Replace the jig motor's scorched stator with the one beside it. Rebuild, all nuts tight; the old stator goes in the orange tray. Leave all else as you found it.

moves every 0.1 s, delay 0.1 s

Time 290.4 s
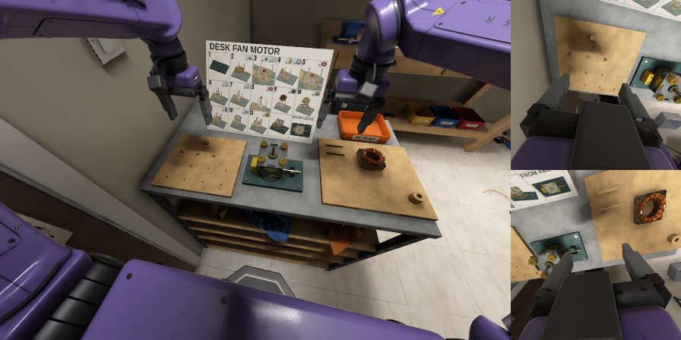C553 R559573342500600500598500480094e597521267 L459574352500600500598500480094e433503274 E511553

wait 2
R500501501501501500500
R500502502501502500500
R499503503502504500500
R499504505503505500500
R498505507505507500500
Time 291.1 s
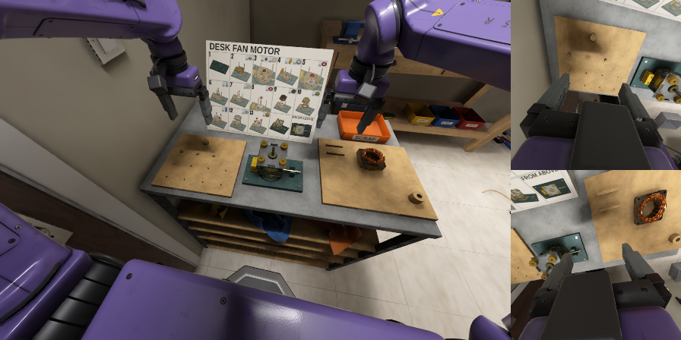C553 R559573342500600501598500478094e597521267 L459574352500600500598500480094e433503274 E511553

R498506509506509501500e506506502
R497507511507511501500e508507502
R496508512509512502500e509508502
R495508514510514503500e509508502
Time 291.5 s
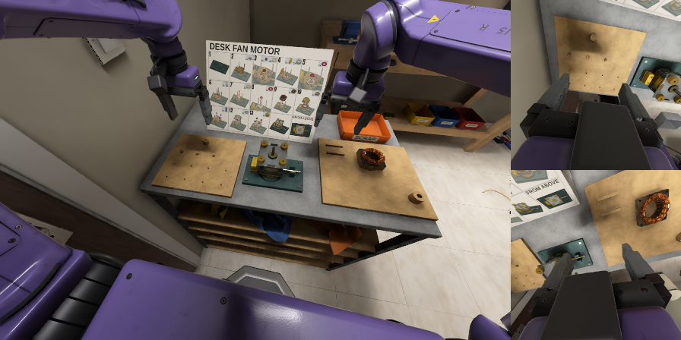C553 R558575345500600506596502471094e598522268 L459574352500600500598500480094e433503274 E511553

R493509515511516504500e510509502
R491508516512517506500e511510502
R489506518513518508500e512511502
R487505518514519510500e513512501
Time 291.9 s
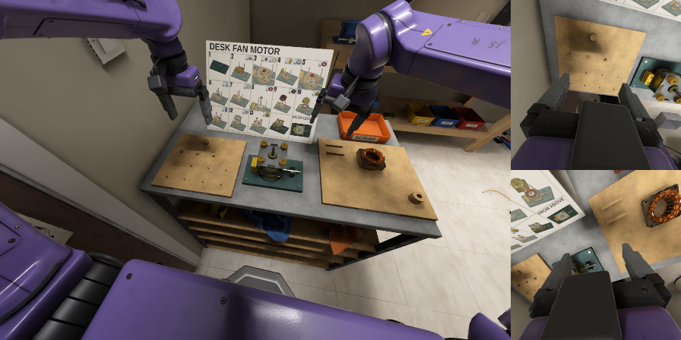C553 R556578350499598518589510455094e601525268 L459574352500600500598500480094e433503274 E511553

R485503519515521513500e513513501
R482501519515522516500e514514500
R479498519516523519500e515515500
R477494519516523523500
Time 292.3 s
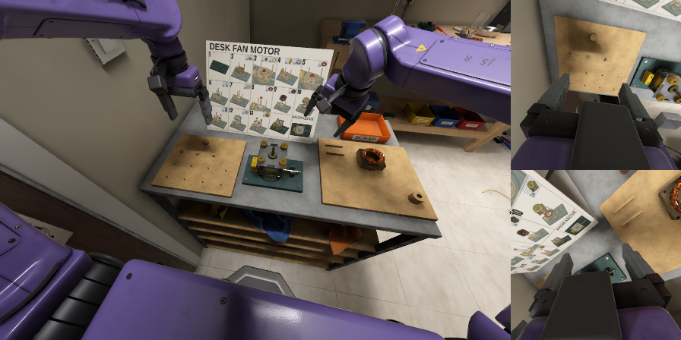C553 R553579355494595532577525441094e605529269 L459574352500600500598500480094e433503274 E511553

R474490517515522526500
R471486516515521530500
R469480514515520534500
R467474513515518538500
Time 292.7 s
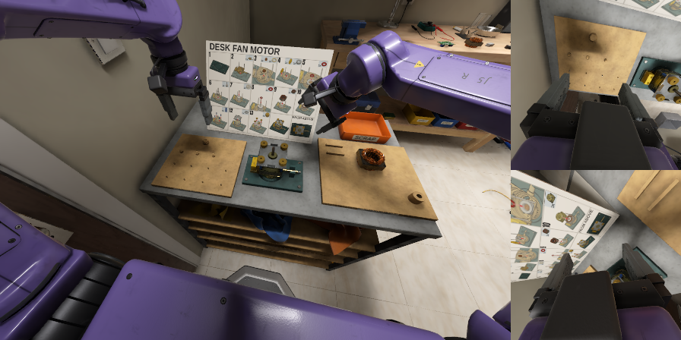C553 R544577362480583552547555431094e609533269 L459574352500600500598500480094e433503274 E511553

R466466512515514543500
R466457510516509546500
R467450507518502546500e517520494
R471445504521494542500e515515492
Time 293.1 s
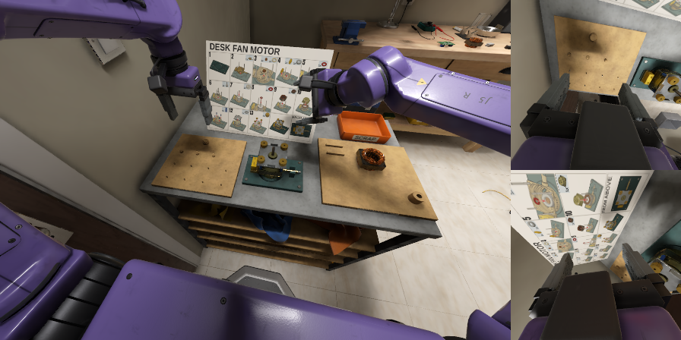C553 R534568366460560569506577437094e615539268 L459574352500600500598500480094e433503274 E511553

R476445499524488535500e512511492
R482447493527483528500e511509491
R488450487529480522500
R493454481530479518500
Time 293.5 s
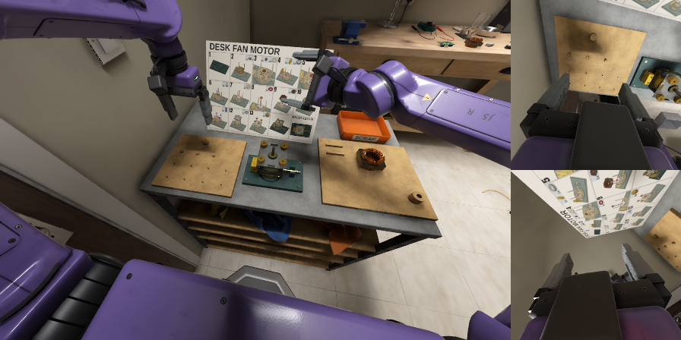C553 R526553367439526575479586453094e619543266 L459574352500600500598500480094e433503274 E511553

R496459473531478515500
R499465466531477513500e507506494
R502470457530475511500e506503493
R502475448530473509500e505501493
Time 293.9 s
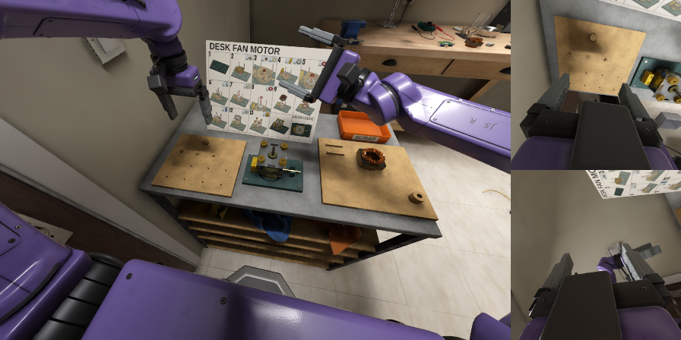C553 R523537360421486559468592479094e621545263 L459573352500600500598500480094e433503274 E511553

R501481438528470505500e504500493
R499488427526465500500e503497493
R495499415523459493500e501493493
R493512406518455482500e499489493
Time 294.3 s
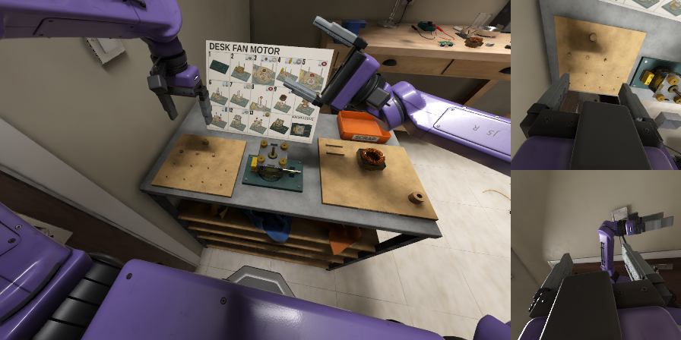C553 R523530342409466525465593497094e623545260 L459573352500600500598500480094e433503274 E511553

R495529406513455470500e497485492
R500541415508460459500e495482492
R507550430504467452500e494481492
R515553446503476447500e493481492
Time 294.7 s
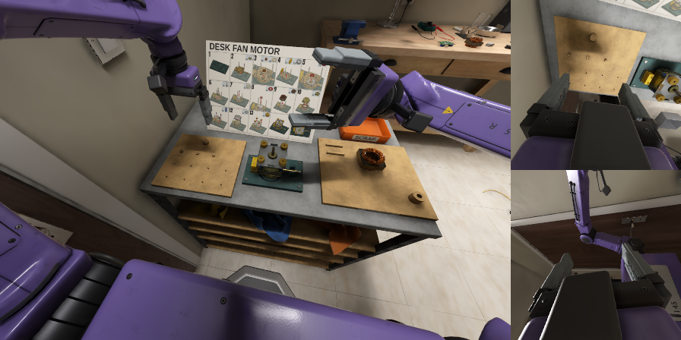C553 R521536313403489476489599501094e623541257 L459574352500600500598500480094e433503274 E511553

R523553462503485445500e493481492
R531550476504493445500e493482491
R536544489505500446500e493482491
R540538499507506449500e493483491
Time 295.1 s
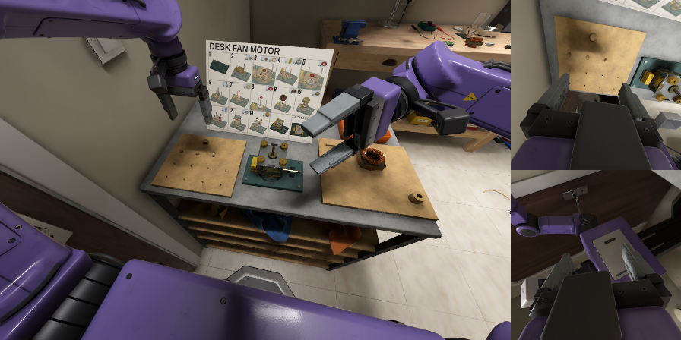C553 R526550299417535457537593505094e621536254 L459573352500600500598500480094e433503274 E511553

R542530506509510452500e493484492
R544522512510513456500e494486492
R544515515511515459500e494487492
R542509517512516464500e495488492
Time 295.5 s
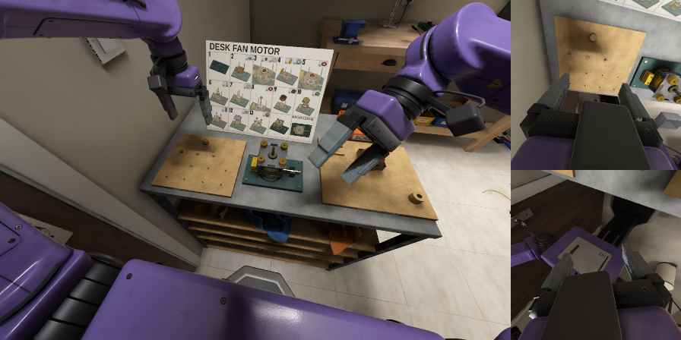C553 R540563298449580467583555505094e619531252 L459574352500600500598500480094e433503274 E511553

R539503518513516468500e495489493
R535499517513515472500e496491493
R532496516512514476500e496492494
R527494514511513480500e496493494
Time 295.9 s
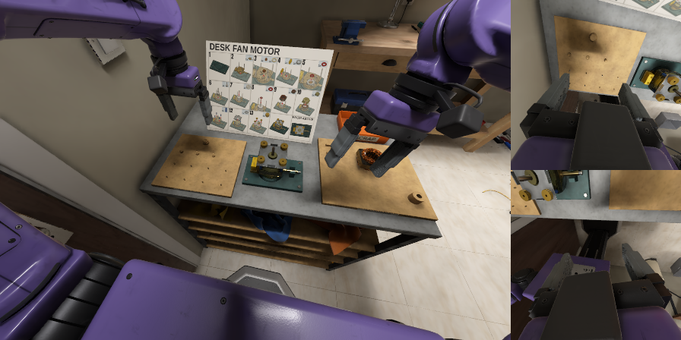C553 R552565303478596484597522494094e618528249 L459574352500600500598500480094e433503274 E511553

R523493512510511484500e497494495
R518493509508509488500e498496496
R513495506506506492500
R507497504504504495500
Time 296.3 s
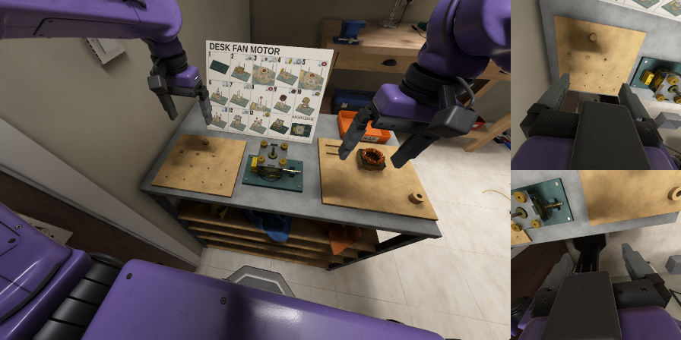C553 R560563307495600497598504483094e617526248 L459574352500600500598500480094e433503274 E511553

hold
R501499501
hold
hold
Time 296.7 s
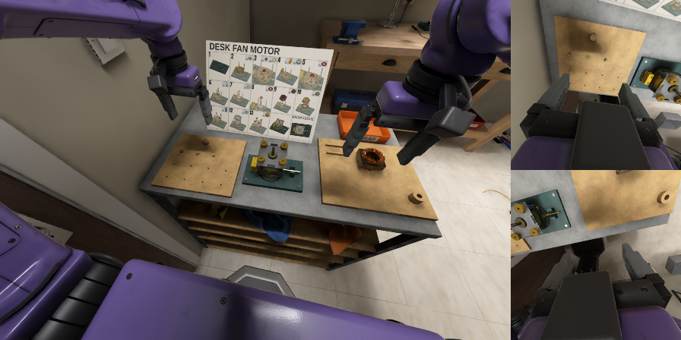C553 R562563308500600500598500480094e617526247 L459573352500600500598500480094e433503274 E511553

B502500503
B510500514
B520501529
L499502503 B524501535
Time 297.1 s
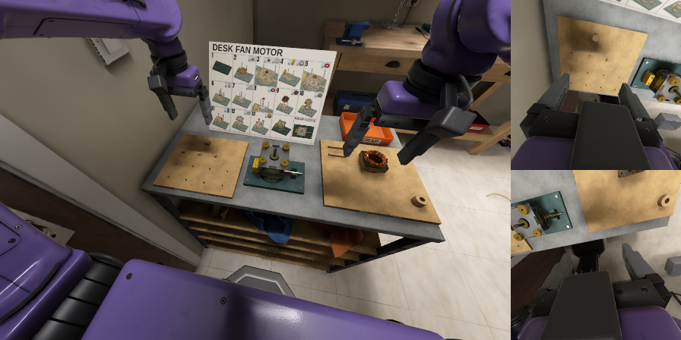C553 R562562309500600501598500480094e617526246 L459573353500600501598500480094e433503275 E511553

B519500527
hold
hold
hold
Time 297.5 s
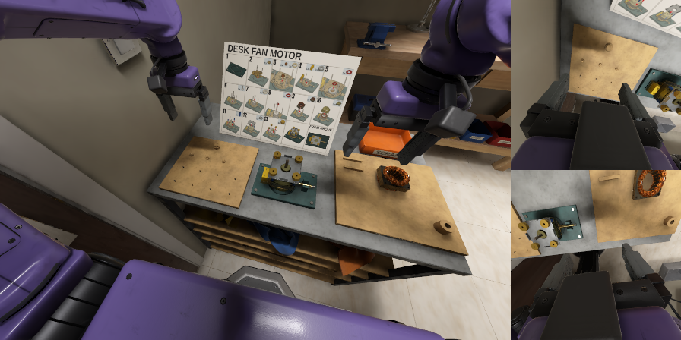C553 R562563308500600499598500480094e617525246 L459574352500600499598500480094e433503273 E511553

hold
L500502503
hold
hold
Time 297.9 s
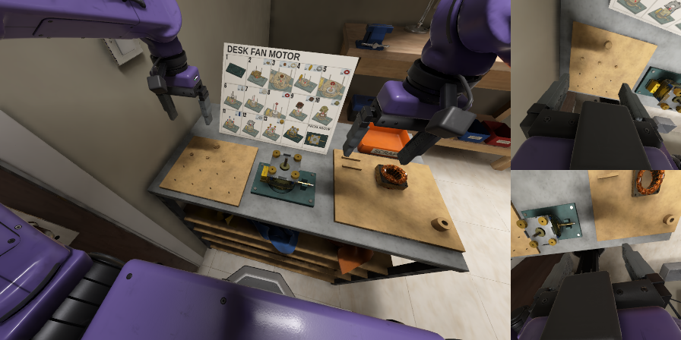C553 R562563308500600500598500480094e617525247 L459574352500600500598500480094e433503273 E511553

hold
E495499
E473494
E442487
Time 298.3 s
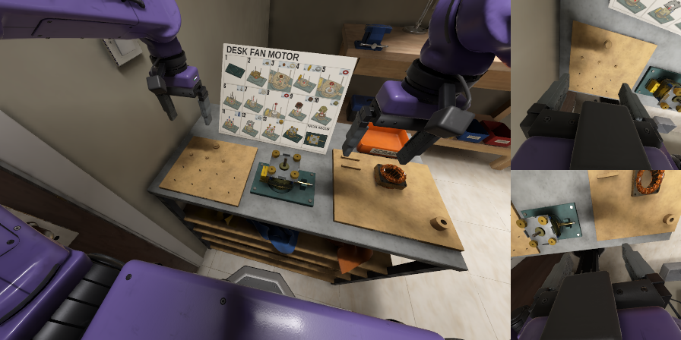C553 R561563309500600500598500481094e617526249 L458573352500600500598500481094e432503273 E511553

E410480
E392476
E394476
E417482
